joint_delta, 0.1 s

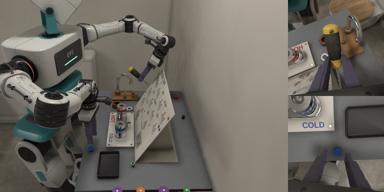R joints 96 31 -112 135 80 -73 96, 272 -104 79, 0 0 -100, 15 -99 0, 44. L joints 96 56 -99 91 -66 110 42, 368 320 184, -50 -4 -86, -8 100 -1, 26. Torso joints 381. Base. Camera 723 -858 840, -23 81 -53, 96 29 3

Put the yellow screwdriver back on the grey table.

R467509462501438516548500 L497498498534422488378474 T502 B500500500
